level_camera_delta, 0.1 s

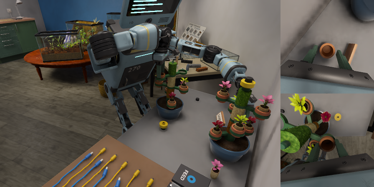R 105 376 860, 1 100 0, -42 0 -91, 48. L 555 626 768, -6 94 -34, -99 0 17, 60. Base. Camera 1373, -1 50 86, 100 2 0

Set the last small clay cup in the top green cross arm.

R500503500500500500515 L499502499500500500485
